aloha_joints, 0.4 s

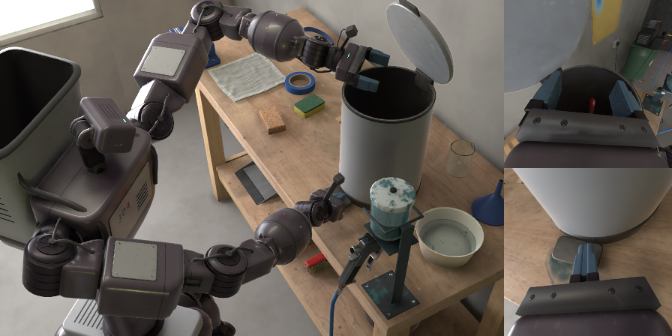R joints 84 -8 -85 48 -127 11 28, 594 379 37, 32 83 -46, 93 -36 0, 0. L joints 48 107 -38 106 -138 14 51, 658 504 412, 98 -9 -16, -13 -96 -26, 80. Torso joints 235. Camera 816 -778 1313, -28 66 -69, 94 32 -8
[0.832, 1.869, -0.663, 1.846, -2.407, 0.240, 0.890, 0.85, 1.467, -0.131, -1.490, 0.844, -2.223, 0.200, 0.486, 0.00, 0.235]

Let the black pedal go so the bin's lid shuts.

[0.811, 1.923, -0.661, 1.887, -2.398, 0.250, 0.941, 1.00, 1.473, -0.141, -1.513, 0.824, -2.193, 0.194, 0.478, 0.00, 0.234]
